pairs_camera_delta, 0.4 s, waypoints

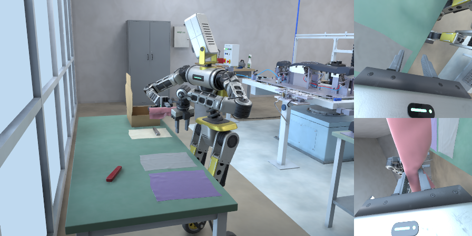R -47 -47 1755, 26 24 -93, -2 97 25, 28. L 26 59 1618, -3 88 46, 86 -21 46, 46. Base. Camera 580, 2 -97 -25

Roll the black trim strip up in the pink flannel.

R: position x=+0 y=+0 z=+0 rotation rx=-0.1 ry=+0.0 rz=+0.0 grip=-7 | L: position x=+9 y=+8 z=+3 rotation rx=-5.7 ry=+4.2 rz=+3.1 | base forward=+0 left=+0 turn_left=+0.0
